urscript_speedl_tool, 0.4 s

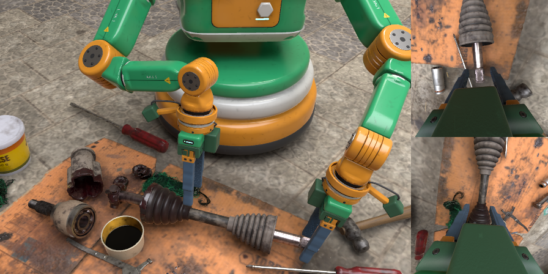R -25 562 492, -6 98 -20, -27 -21 -94, 48. L 186 616 409, -24 97 -7, 29 15 95, 51. Camera 655, 0 66 75, 100 0 0

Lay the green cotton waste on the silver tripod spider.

speedl(in_tool([-0.085, -0.134, -0.056, 0.10, -0.05, -0.29]), a=5) # right
rq_move(101) # right
speedl(in_tool([-0.002, 0.001, -0.129, 0.00, -0.01, -0.02]), a=5) # left
rq_move(54) # left
